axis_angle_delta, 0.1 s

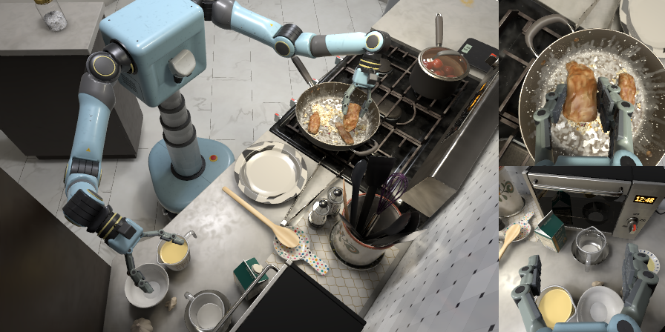R 660 -532 206, 84 17 -52, 21 -98 2, 104. L 714 232 122, 19 -53 -83, -88 -46 10, 44. Camera 965 -594 1036, -35 41 -85, 76 65 0

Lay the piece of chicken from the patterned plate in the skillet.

right position: 0.0 0.0 0.0
left position: 0.2 0.8 -0.3; rotation: 0.58 -0.02 0.81 1.2; gripper: 4.3
